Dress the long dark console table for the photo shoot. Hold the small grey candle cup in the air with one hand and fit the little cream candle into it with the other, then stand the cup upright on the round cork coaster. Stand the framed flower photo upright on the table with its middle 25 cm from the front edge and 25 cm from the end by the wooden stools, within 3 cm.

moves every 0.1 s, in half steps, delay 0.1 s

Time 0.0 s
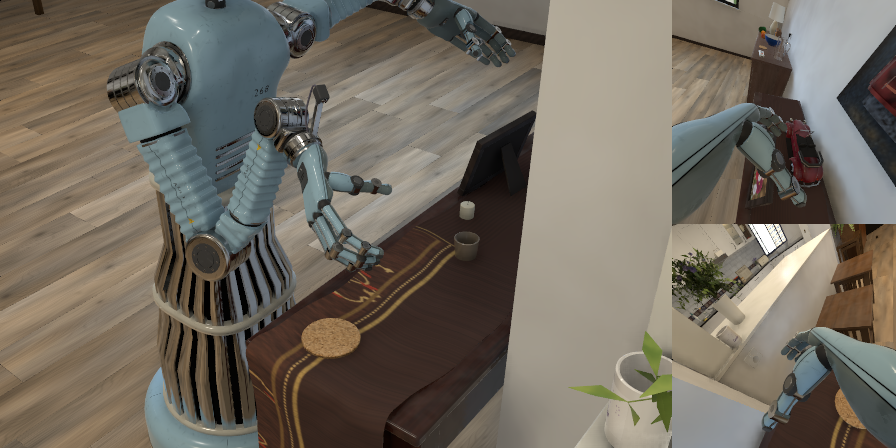C532 R512662508594535494482531406108t516523626i525655627m507655627r489656622l472656603e443702551 L576641632549555433439467428108t516477626i525345627m507345627r489344622l472344603e529621706

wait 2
Lr500512503l500503502
Lr499548501l502530515
Li501500500r500579478l507571508
Lr501575450l509587473
Lr501544452l504560448
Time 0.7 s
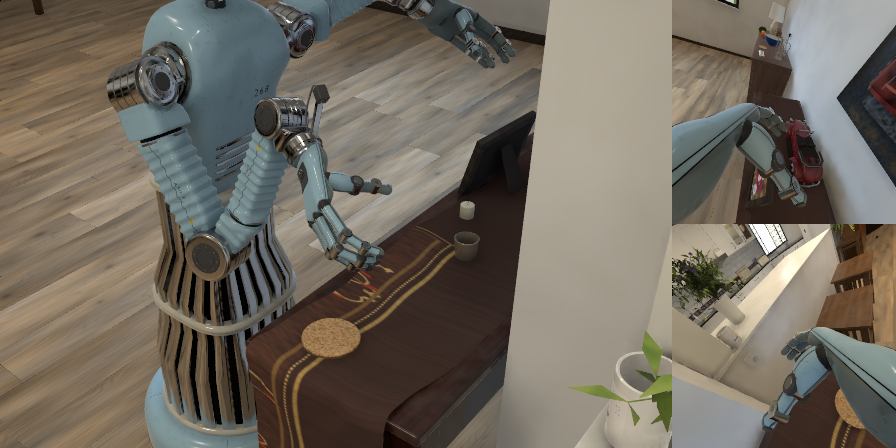C532 R512662508594535494482531406108t516523626i525655627m507655627r489656622l472656603e443702551 L576641632549555433439467428108t516477626i525345627m507345627r488393622l475378618e529621706

Ll502524457
Lr501502492l501503481
Lr501501497l502500497
Ll502500497
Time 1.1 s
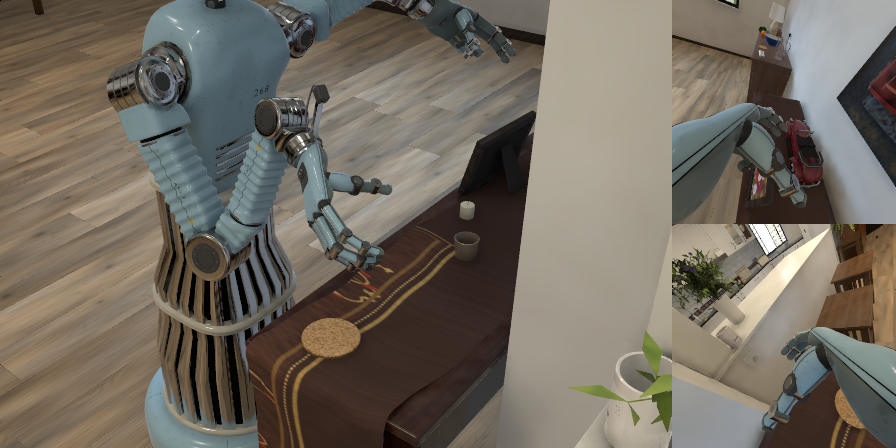C532 R512662508594535494482531406108t516523626i525655627m507655627r489656622l472656603e443702551 L576641632549555433439467428108t516477627i526345627m507345627r489437574l478439569e529621706

Rm500499500
Ri498500500m499483502r500492502l500499501 Ll501500497
Ri494500500m498453495r499464503l502478513
Ri492500500m500425471r500427484l506436512 Ll501500497
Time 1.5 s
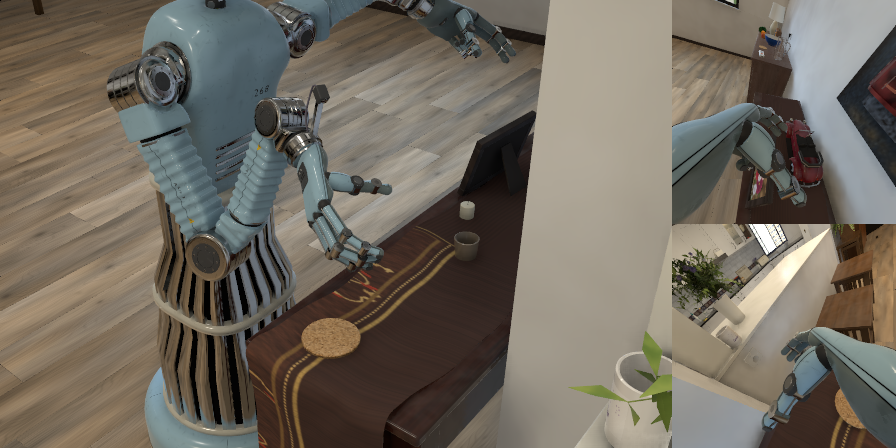C532 R512662508594535494482531406108t516523626i524655627m506645629r489651624l472655604e443702551 L576641632549555433439467428108t516477626i526345627m507345627r490437572l479440566e529621706

Rm502434455r501422460l508412481
Rr501447450l505432451 Ll501500498
Rm501489481r501480469l502470450
Rm500498494r501495485l501494476
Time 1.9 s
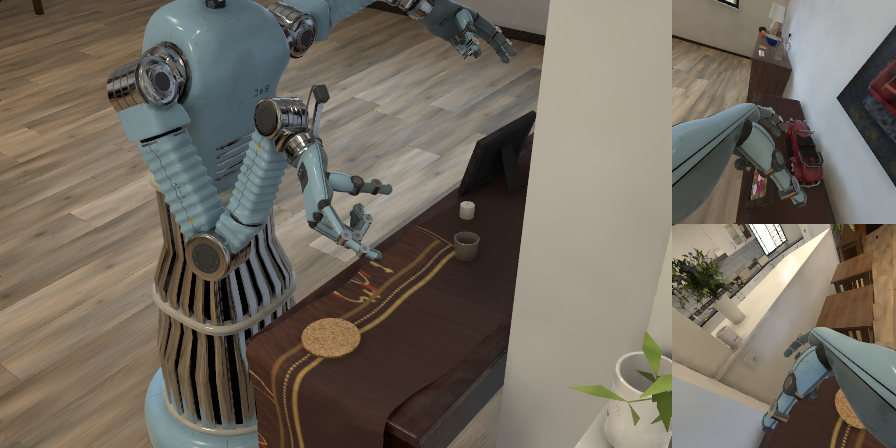C532 R512662508594535494482531406074t516522627i517655627m507570585r489566581l479562580e443702551 L576641632549555433439467428108t516477626i526345627m507345627r490437572l479440564e529621706

Rt500499499r501499494l501499492
Rt500500499r501499497l501500497
R503502507498498501500t500508501i500489500r500500498l501500496 L501500497500502500500t500493501i500511500m500511500
R510510522496492501500t500508502i500488500r500500499 L505500490501508497500t500491502i500512500m500512500
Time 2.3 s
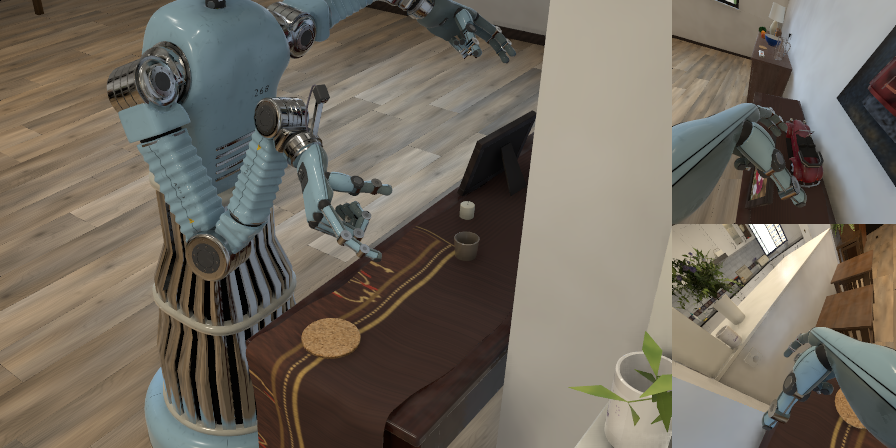C532 R512662508594535494483530406071t516525627i517655627m507569582r491563573l479561564e443702551 L576641632549555432438467428108t516477626i526345627m507345627r490437572l479440563e529621706

R517518539494486502500t500511500i500488500l501500499 L509502479502514495500t500489500i500512500m500512500
R526524557493480503500t500513500i500488500e470514505 L515504471504520494500t500490500i500512500m500512500
R533530571491474504500t500511499i500488500e456506474 L517506466503524492500t500488500i500512500m500512500
R538536578489470504500t500506500i500488500e454500464 L518510463503528490500t500492500i500505500m500505500
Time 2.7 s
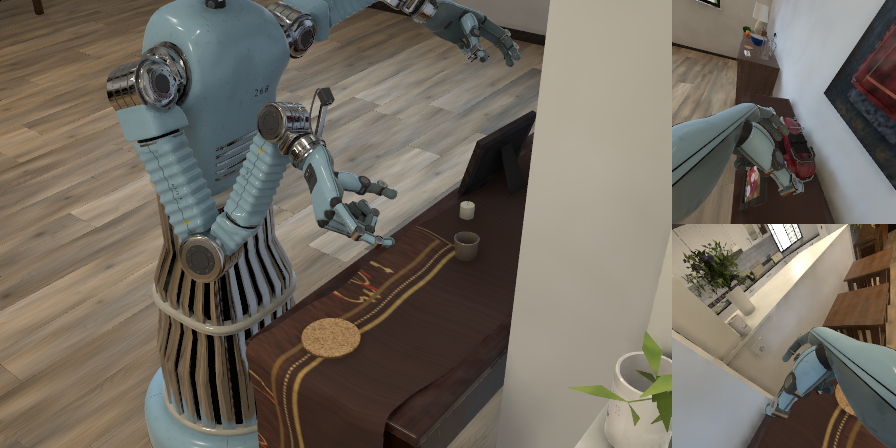C532 R517666519593537503493525404048t516539628i517637627m507569582r491563572l479561563e439704553 L578642627543555428429471436085t516464627i526363627m506362627r490437572l479440563e529621706

R539538581489468506500i499488500e464504484 L517514461505532490500i500505500m500505500
R541538585489468506500t500504499i499489500e477506502 L518518463505532490500t500495498
R541538587489468506500t500508500i500495500e482508509 L515520466503532490500t500496500
R541540587489468506500t500512500i500497500e488506507 L513524467505532490500t500499500i500501500m501500500
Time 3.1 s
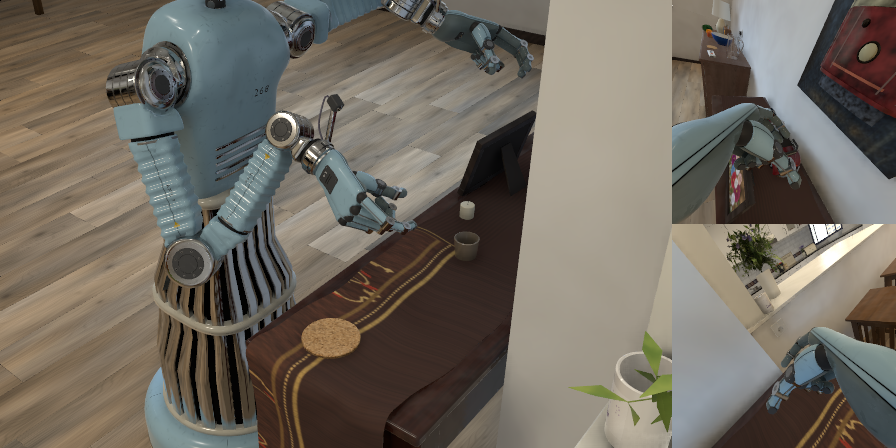C532 R526675538589542520514517403037t516543628i516623627m507569582r491563572l479561563e431705550 L582645618529555422414479453070t516456628i526369627m506369627r490437572l479440563e529627708

R541538587489466504500t500511500e493504505 L511528468505532490500t500497500i500503500m500503500r500500499l501500498
R543538584489466504500t500499500i500497500m500499499e499502503 L510532470505532492500i500501500m500501500r500499500l501500499
R543538584487468505500t499499500i500496500m500499496r500500497l501500497e504498500 L507534474503532492500t500497500i500502500m500502500r500500499l501500499
R543536586487468505500t499501500i500499500m500499499r500500499l501500500e511496500 L505536474503532490500t500499500i500499500m500499500r500500501l501500500
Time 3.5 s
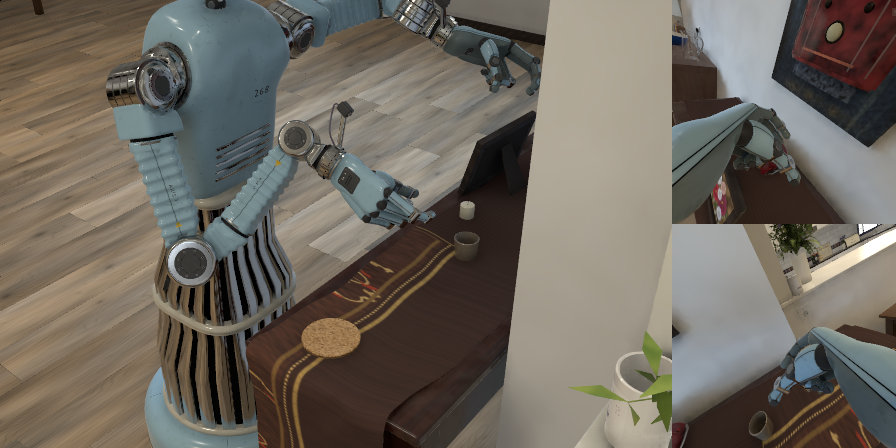C532 R535684557580548537537510407028t517551628i516620627m507569582r491563572l479561563e430706551 L583652611513557419404486475065t516453628i526371627m507371627r490437571l479440562e526635711

R541536587489468506500t500505500i501499500m500499498r500500498l501500498e517496500 L504540477505530490500
R543536584489468506500t500504500m500499496r500500497l500500498e523494500 L500544478505530490500
R541536581489470506500t500504500i500502500m500500501r500500501l500500501e526492501 L500542483503530490500i500499500
R537532576489472504500t500501500i499500500m500499500r500500501l501500501e528492500 L499538485503526492500
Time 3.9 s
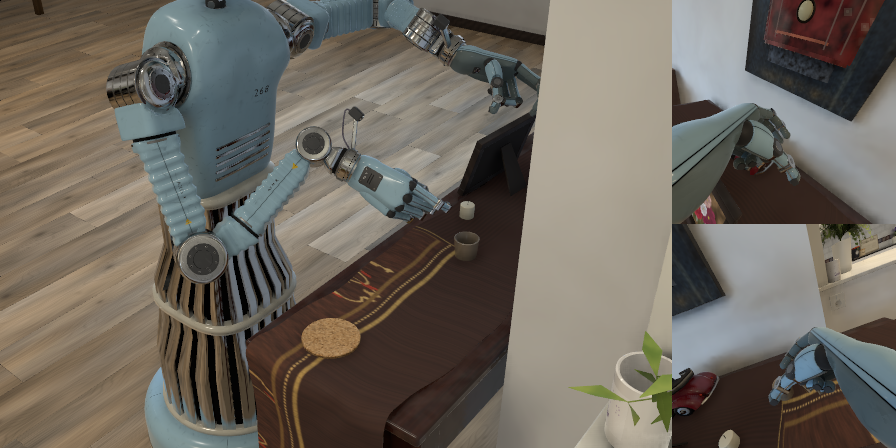C532 R543692577568555549557504418024t517554628i517619627m507569580r491563569l479561560e434705552 L583661606499559419400494497065t516452628i526370627m507370627r491437572l479440563e523642713

R534528566491476504500t499503500i499502500m500500501r499500503l501500502e528492500 L498536488503522492500
R529522553493480503500t499500500i500499500m500499499r499500500 L498530490502518495500
R522516541494484502500t499502499i500501500m500499500r500500501 L499522492501514497500
R515510529496488501500 L500514494501510497500
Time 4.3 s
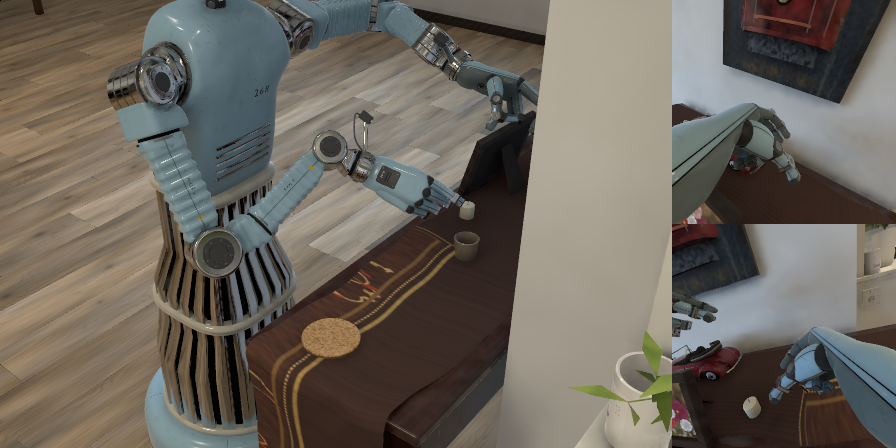C532 R550699591557560556569500428023t516555628i516620627m506569581r490563571l479561562e440704553 L583668604489561421401499513066t516452628i526370627m507370627r491437572l479440563e521644714

R508506516498492501500t500502500 L499508496501506497500
R504504509i500501500 L499504498
hold
L500500500500500500500
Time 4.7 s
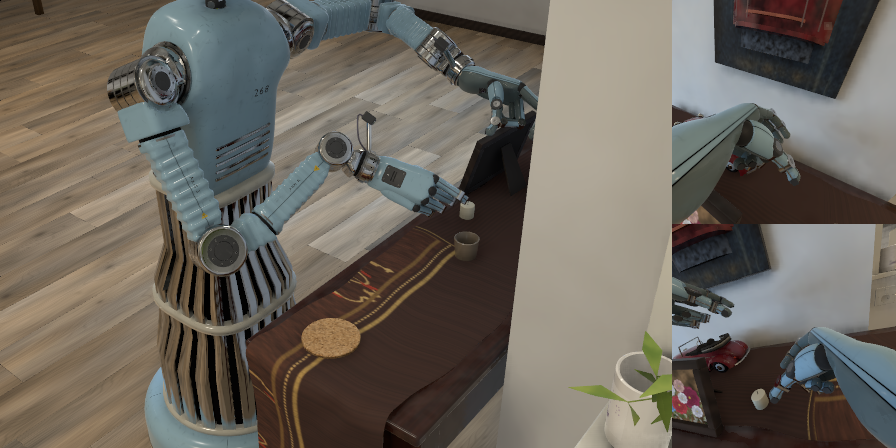C532 R551700594554561558573500431022t517556628i516621627m506569581r491563572l479561562e442703554 L583670603487562422401500517066t516452628i526370627m507370627r491437572l479440563e521644714

hold
hold
R510512509
R522524519 L497500499
R529534525499498503500e518498519
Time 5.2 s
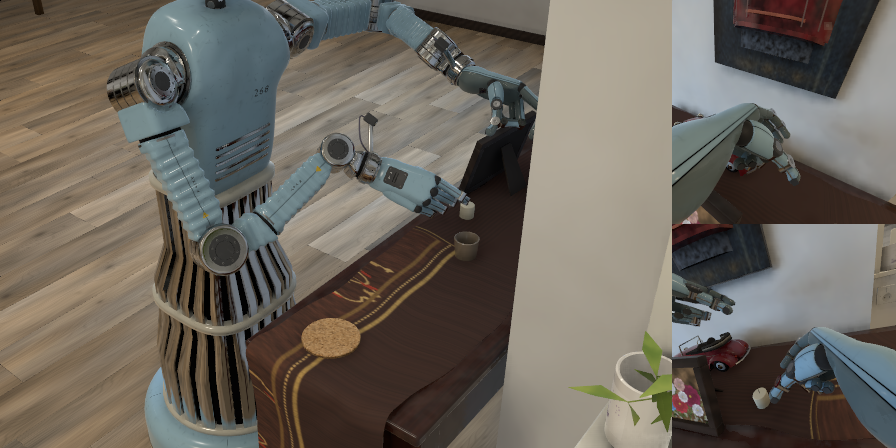C532 R553702596554561558573500432022t517556628i516621627m506569581r491563572l479561562e442703554 L583670603487562422401500517066t516452628i526370627m507370627r491437572l479440563e521644714

R530538529e521496522
R530536529500500500500e519498527
R526532529e517500528
R520524525
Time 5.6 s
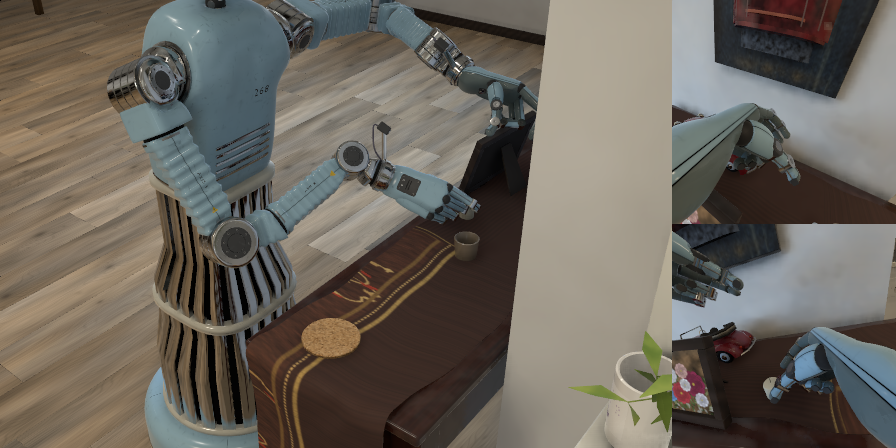C532 R560710602553562558573500432022t517556628i516621627m506569581r491563572l479561562e446703560 L583670603487562422401500517066t516452628i526370627m507370627r491437572l479440563e521644714

R515516516
R507508508
hold
hold
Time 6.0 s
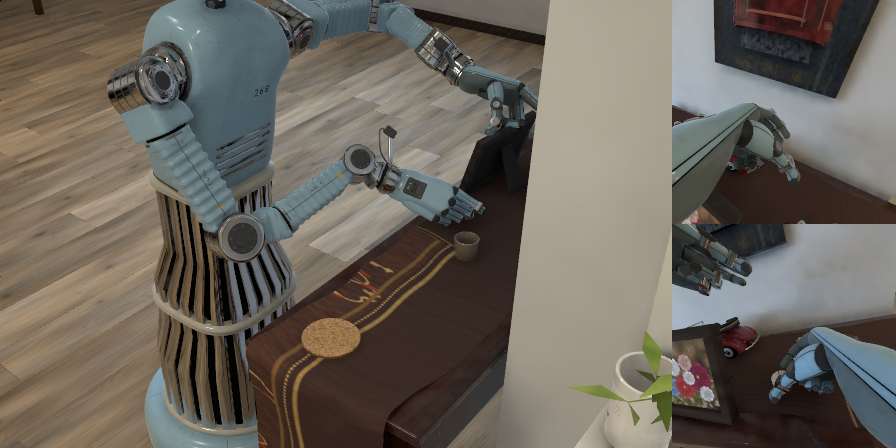C532 R563713605554562558573500432022t517556628i516621627m506569581r491563572l479561562e449703564 L583670603487562422401500517066t516452628i526370627m507370627r491437572l479440563e521644714

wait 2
Rt499504499i500495500
hold
Rt499504499i500495500
Rt499505499i500495500
Rt499505499i500495500
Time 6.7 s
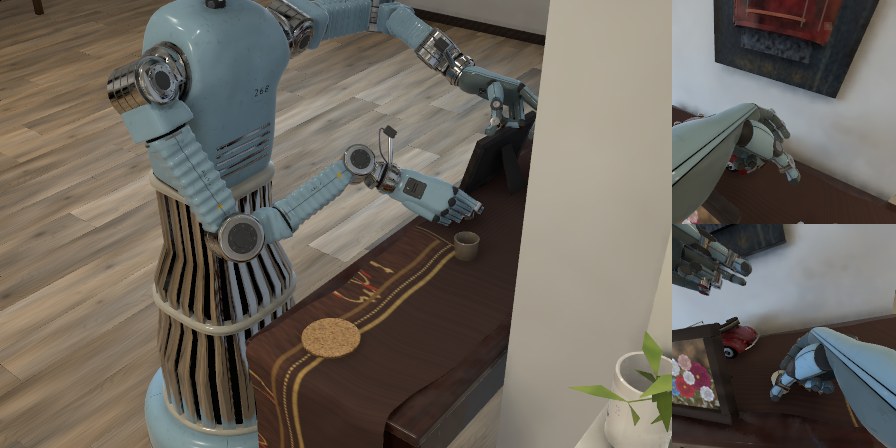C532 R562713605554562558573500432016t517560627i516616627m506569581r491563572l479561562e448703564 L583670603486562422401500517066t516452628i526370627m507370627r491437572l479440563e521644714

Rt499505499i500495500
Rt499505499i500495500
Rt499505501i500495500
Rt499505501i500495500
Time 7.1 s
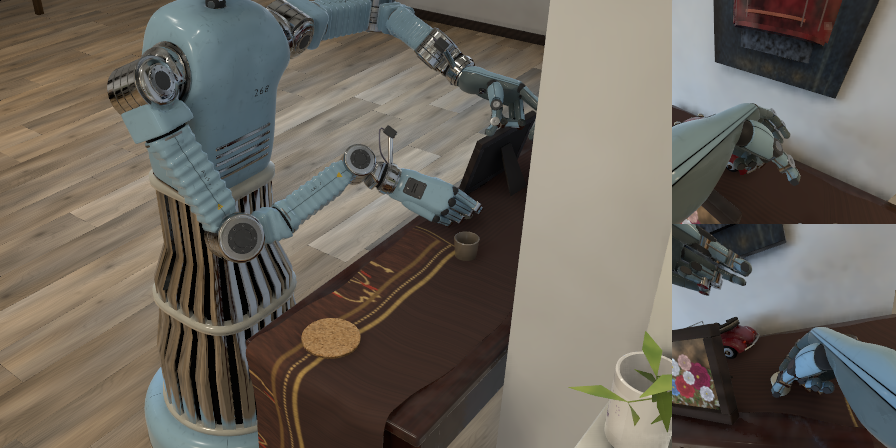C532 R562713605554562558573500432008t516565627i516611627m506569581r491563572l479561562e448703564 L583670603486562422401500517066t516452628i526370627m507370627r491437572l479440563e521644714

Rt500504501i500499500
Rt500502500i501496499m501500499r499500499
Rt499503498i501493498m501499496r500500496l501500497
R500496500t499504498i502490498 L497500499
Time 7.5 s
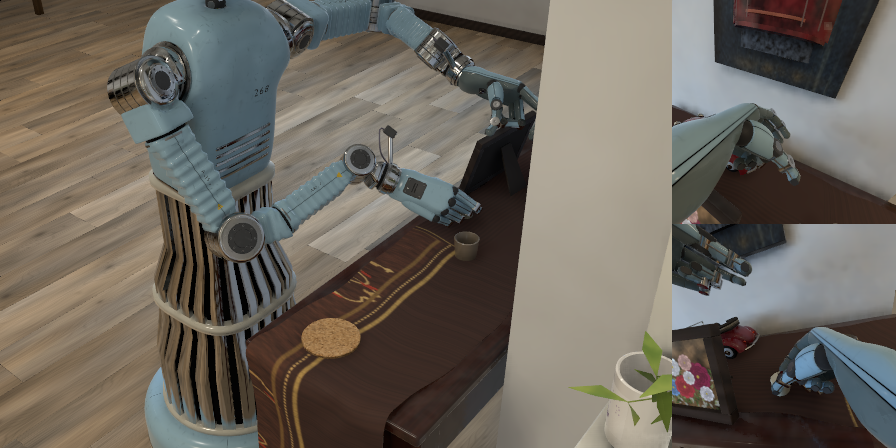C532 R562713605554562558573500432004t517569628i516610628m506568582r491563572l479561562e448703564 L583670603486562422401500517066t516452628i526370627m507370627r491437572l479440563e521644714

R500482500t499505498r500500496l501500496 L490504491
R496464495t499509498i501491499m500499496r499500496l501500497 L480510482500498500500
R481452477r499500496l501500497 L470516473500494500500
R465450458m500499496r500500496l501500497e483498455 L462522463502492499500
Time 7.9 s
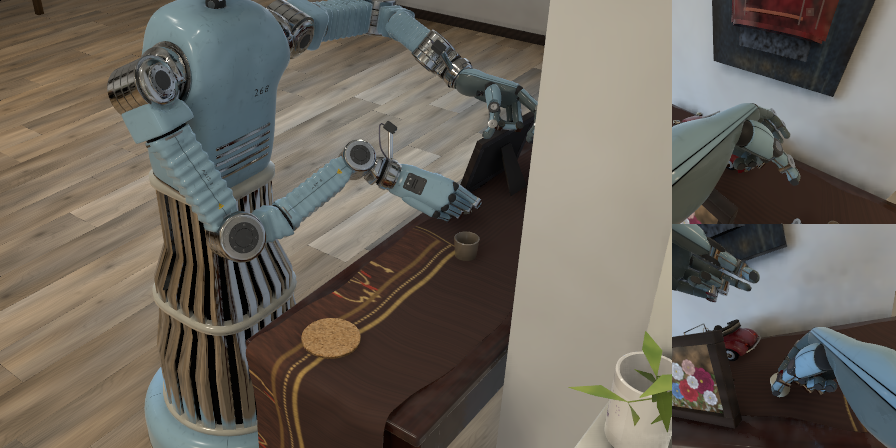C532 R562709605553562558573500432004t517567627i517607627m507568580r491562567l480561558e449702563 L581672601487562422401500516066t516452628i526370627m507370627r491437572l479440563e522647713

R450460440500498500500m501499496r500500496l500500497e466498438 L455526455502492499500
R440470426e447500432 L449532451502492499500
R434476422500498500500r499500496l500500497e437498430 L447540450500492500500
R434478422500498500500e433494429 L448546453500494500500
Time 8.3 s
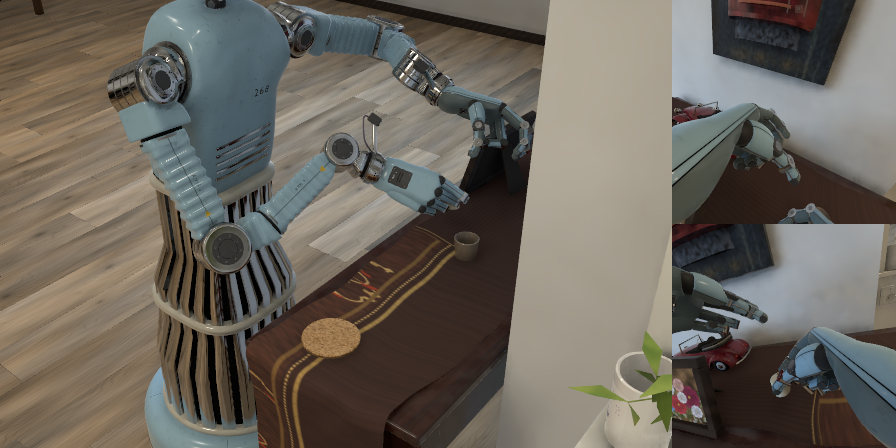C532 R552701593553562558574500432003t517568627i516607627m507568579r491562563l479561555e442702552 L572678592492562422401500510066t516452628i526370627m507370627r491437572l479440563e525661705

R435478424r499501497l500501497e431486430 L454552468501494502500
R436476426500498500500 L458556486503492501500
R440478431 L466552500502492499500e470546488
R446482437500498500500r500502499 L476548509500492500500
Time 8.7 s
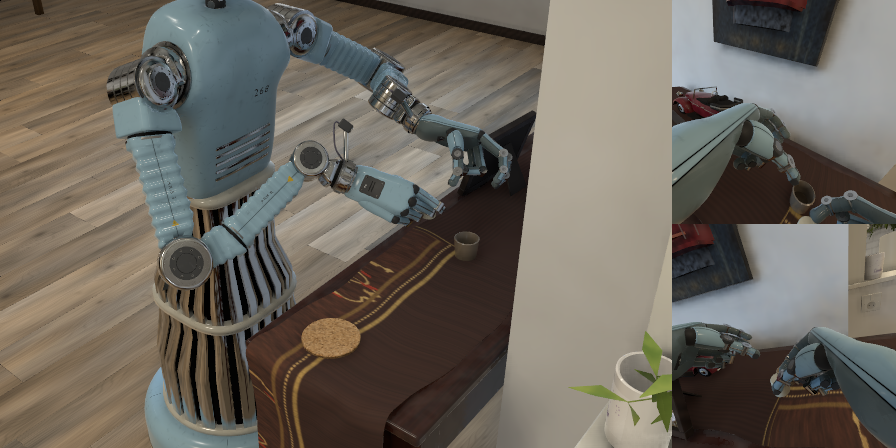C532 R538696576552562559574500433003t517568627i516607627m507568579r490562559l478562552e427699537 L562689585497563422400500504066t516452628i526370627m507370627r491437572l479440563e523678696

R457486448 L482542513501492502500
R465488458500498500500 L483536511503494501500
R475490469e465478470 L488526507
R484494480e479482478 L493516505500498500500
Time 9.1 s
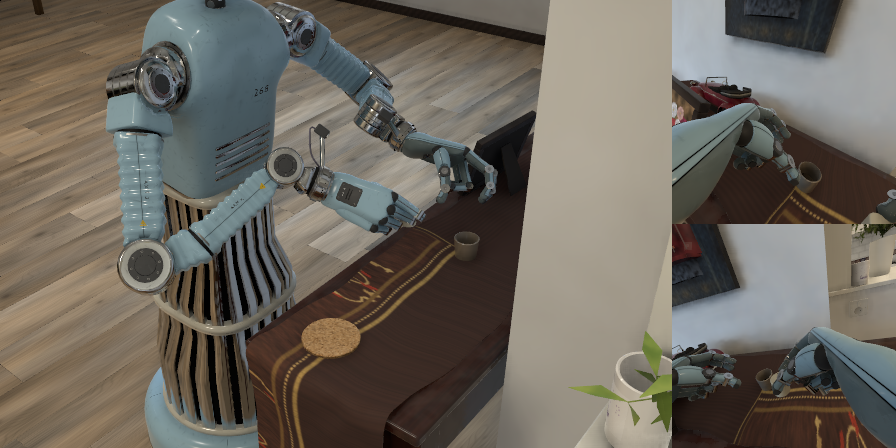C532 R528692565552562560575500434003t517568627i516607627m507568579r491564558l478562551e415694528 L557698587501563423400500498066t516452628i526370627m507370627r491437572l479440563e516685696

R492496490e488492490 L497510503
R494498496 L499504503500498500500
R497500497 L498502501
hold
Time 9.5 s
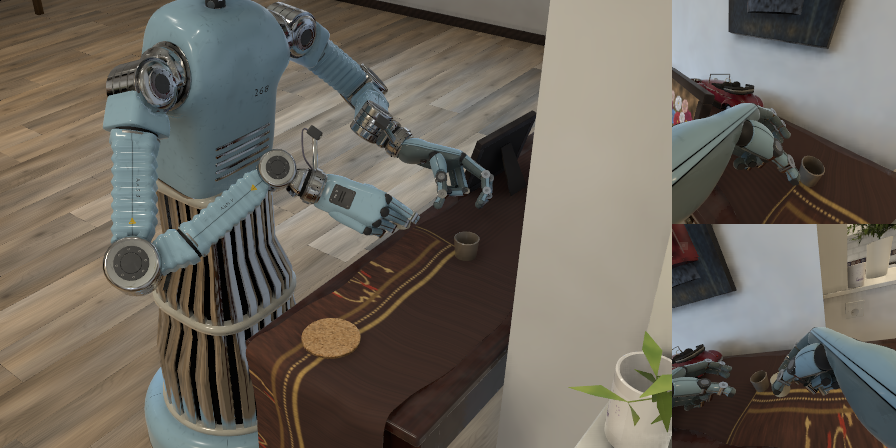C532 R526691562551561560576500435003t517568627i516607627m507568579r491564558l478562551e411692525 L556700588502563423400500497066t516452628i526370627m507370627r491437572l479440563e513686696

hold
hold
L501512485
L501526470
